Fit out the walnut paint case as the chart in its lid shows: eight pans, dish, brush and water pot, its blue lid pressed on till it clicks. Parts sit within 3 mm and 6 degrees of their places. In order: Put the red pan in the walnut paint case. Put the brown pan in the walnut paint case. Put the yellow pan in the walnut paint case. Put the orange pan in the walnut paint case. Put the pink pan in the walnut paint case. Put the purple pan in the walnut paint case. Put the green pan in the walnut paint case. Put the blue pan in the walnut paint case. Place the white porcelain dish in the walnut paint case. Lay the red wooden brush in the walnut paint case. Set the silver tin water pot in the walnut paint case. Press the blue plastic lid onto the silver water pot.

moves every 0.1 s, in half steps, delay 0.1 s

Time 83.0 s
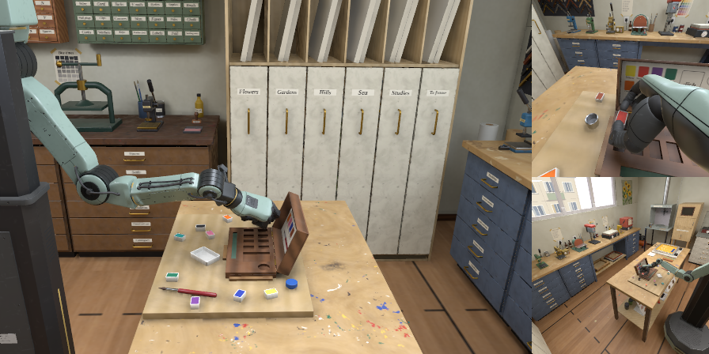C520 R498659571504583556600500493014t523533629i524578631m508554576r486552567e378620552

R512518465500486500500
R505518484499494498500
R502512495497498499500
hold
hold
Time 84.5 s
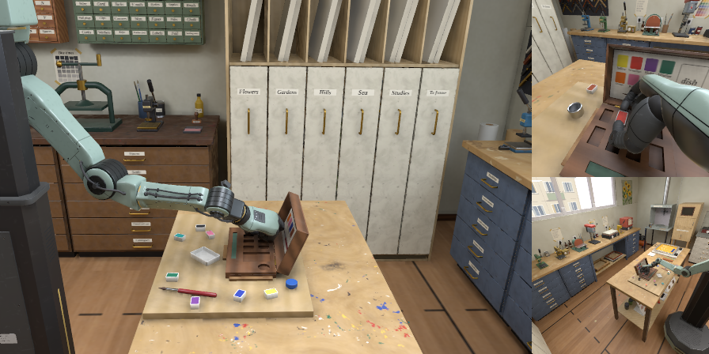C520 R500666564499583555600498504014t523533629i524578631m508554576r486552567e387613545

hold
Rt499503498i500495498
R500500500t500501499i500498499
Rt500499500i500501500
hold
Rt500498500i500501500
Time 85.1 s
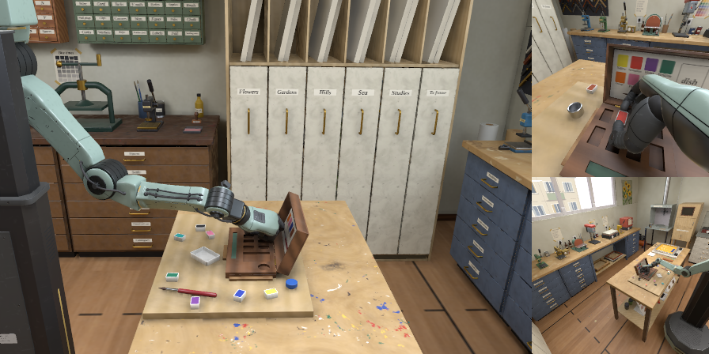C520 R500666564499583555600498504014t523533629i523578631m508554576r486552567e387613545

Rt500498500i500502500
R500500500i500503500m500499503r500499502
Rm500499507r500497507
Rm500500507r500497509
R498494501t500501500m500500507r500497508
R497488504m500500506r500499506
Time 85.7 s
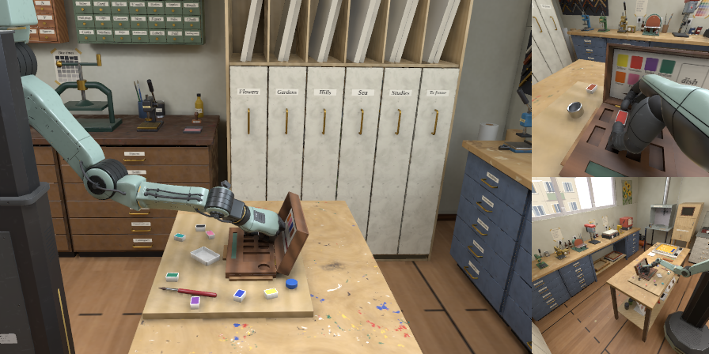C520 R500666564499583555600498504018t523530629i523582631m508553582r487549573e387613545

R494476510m500499505
R489464519497502499500
R484458535493502499500m500500502
R477460552491502500500t499498500i499501499r500500501
R477472563488502499500t500495500i499504499m500500501
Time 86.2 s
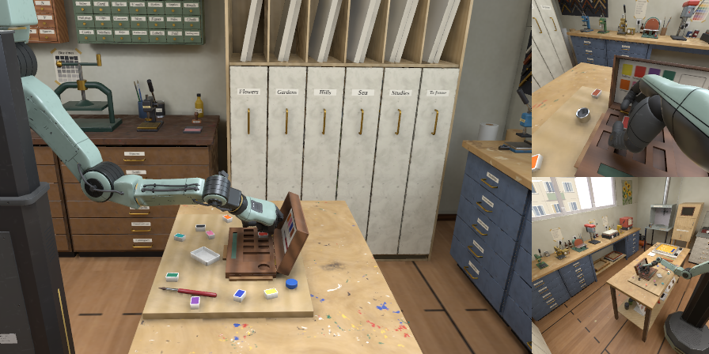C520 R498659568501585553600497503017t523531629i523582631m508552589r487548579e383617548

R481486565484502499500
R488494562481502498500t500497500
R496498555481502498500
R506500548479504499500
R515500544475504499500
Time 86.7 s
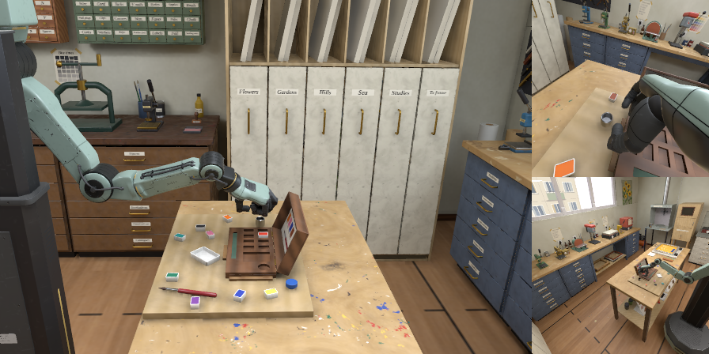C520 R494655585503592539600496501023t522527629i522586630m508553590r487548580e377621559

R526498539473502500500
R534498532472502498500
R542504526470504497500
R548512521468504498500
R551520513470502497500
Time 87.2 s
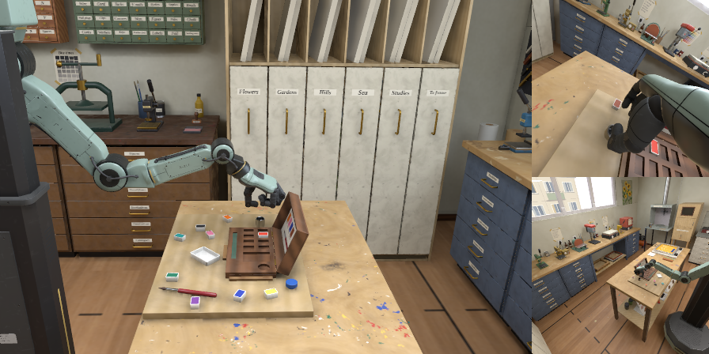C520 R502656593505599514600496498023t522527629i522586630m508553590r487548580e385615568

R550526506474502497500
R546528504477502498500
R538526501479502497500
R533524499483502497500
R529522499487500497500
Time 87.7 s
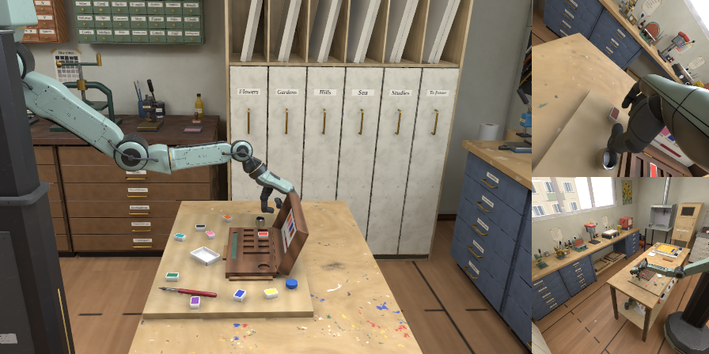C520 R515663594505599490600495498023t522527629i522586630m508553590r487548580e398601577

R519516497490500498500
R508510498
R502504499
hold
hold
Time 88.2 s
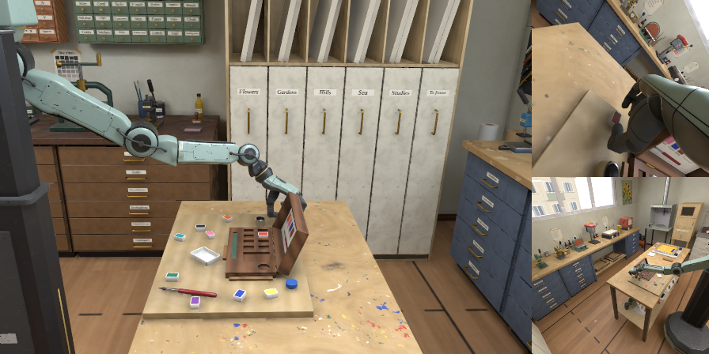C520 R520666594506598482600494498023t522527629i522586630m508553590r487548580e404593580

hold
R501510497
R501518497
R499520498
R499520498t500502500i500499500
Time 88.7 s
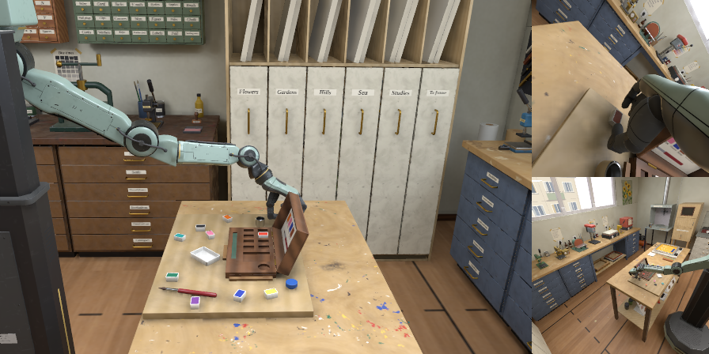C520 R520668594506598482600494498023t522527629i522586630m508553590r487548580e405592580

R500514500t500505500i501495500
R500506500
Ri501495501
Rt500502500i500496501
Ri500497500
